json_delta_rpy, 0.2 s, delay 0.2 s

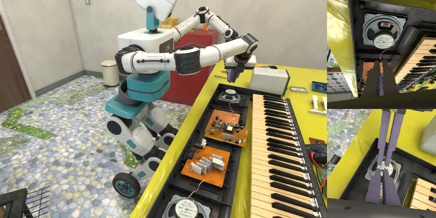R 487 53 137, -14 55 -82, 96 26 1, 6. L 478 96 124, 16 -62 -76, 97 26 0, 7. Base. Camera 506 -974 516, -32 81 -50, 93 36 0

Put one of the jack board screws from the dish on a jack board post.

{"right": {"position": {"x": 6.4, "y": -54.3, "z": -3.2}, "rotation": {"roll": -3.6, "pitch": -4.9, "yaw": 7.7}}, "left": {"position": {"x": -1.4, "y": 49.7, "z": 0.6}, "rotation": {"roll": 3.9, "pitch": 1.1, "yaw": 0.1}, "grip": 0.07}}
